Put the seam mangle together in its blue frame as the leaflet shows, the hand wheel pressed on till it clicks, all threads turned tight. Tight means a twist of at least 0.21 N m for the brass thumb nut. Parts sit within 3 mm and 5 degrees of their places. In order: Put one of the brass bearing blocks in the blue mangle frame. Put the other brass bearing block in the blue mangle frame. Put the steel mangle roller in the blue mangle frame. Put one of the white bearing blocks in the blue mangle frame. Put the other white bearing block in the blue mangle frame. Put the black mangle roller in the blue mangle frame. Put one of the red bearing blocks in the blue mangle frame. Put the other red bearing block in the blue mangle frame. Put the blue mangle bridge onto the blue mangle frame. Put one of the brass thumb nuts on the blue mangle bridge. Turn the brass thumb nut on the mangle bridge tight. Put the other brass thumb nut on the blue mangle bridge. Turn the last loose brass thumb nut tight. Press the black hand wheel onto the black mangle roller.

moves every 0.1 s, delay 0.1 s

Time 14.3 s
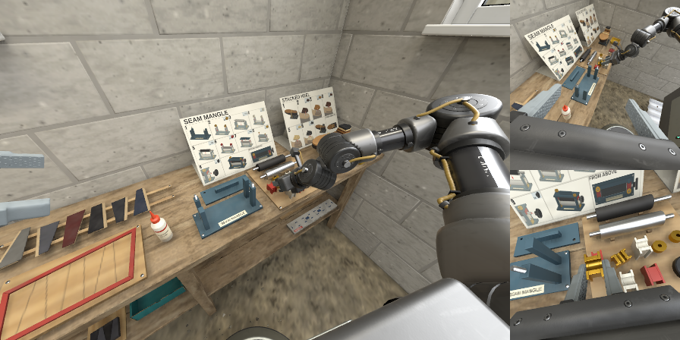C540 R517613366463571560585500553025e600535330 L425543288560551562570503429110e345524195 E483540

R459458492
R454466483
R451473475
R450479471e432463498
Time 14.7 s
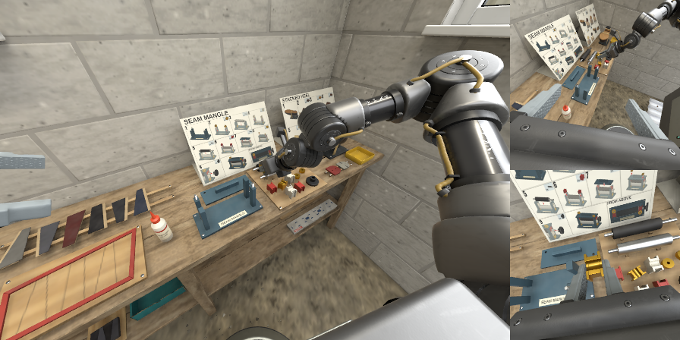C540 R502598363463571560585500553025e579519332 L425543288560551562570503429110e345524195 E483540

R450484469
R450488468
R448492468
R448497468e429484484
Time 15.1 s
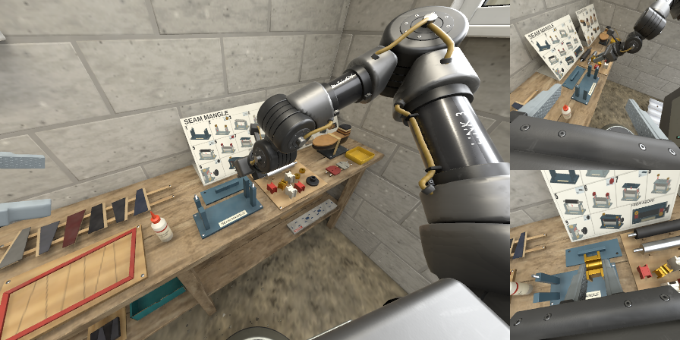C540 R482592351463571560585500553025e552508329 L425543288560551562570503429110e345524195 E483540

R448501468e430490481
R448504468e433495478
R450507468e437502477
R454511471e443506478
